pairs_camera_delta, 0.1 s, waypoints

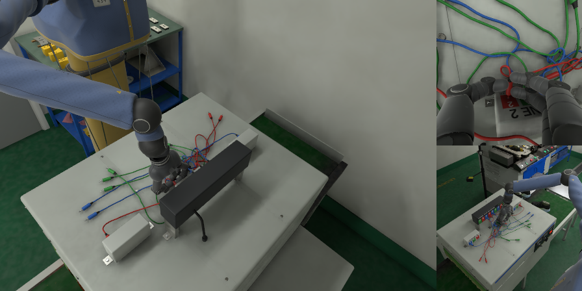R -158 131 1027, 8 52 85, 68 -66 34, 2, tips 0 -13 159, 15 10 161, -15 14 161. Base. Camera 887, 9 -66 -74

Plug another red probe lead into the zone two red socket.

position x=+7 y=+6 z=-4 rotation rx=+0.0 ry=+0.1 rz=+0.0 grip=-2 thumb thumb_x=+0 thumb_y=+21 thumb_z=-15 index index_x=+0 index_y=-17 index_z=-12 middle middle_x=+0 middle_y=-19 middle_z=-11 | base forward=+0 left=+0 turn_left=+0.0
